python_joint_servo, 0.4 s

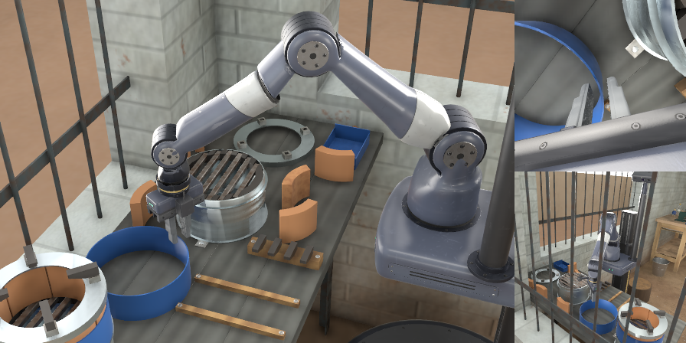R joints -24 57 65 0 58 55, 570 231 78, 0 0 -100, -51 -86 1, 22. Torso joints 487. Base. Camera -24 1280 1073, 30 -76 -57, -93 -35 -2
arm.servo_j([-0.426, 0.999, 1.128, -0.002, 1.018, 0.959])
arm.gripper.move(0.022)
torso.move(0.487)
base.move(0.000, 0.000, 0.000)

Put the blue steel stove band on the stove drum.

arm.servo_j([-0.426, 1.048, 1.131, -0.003, 0.964, 0.959])
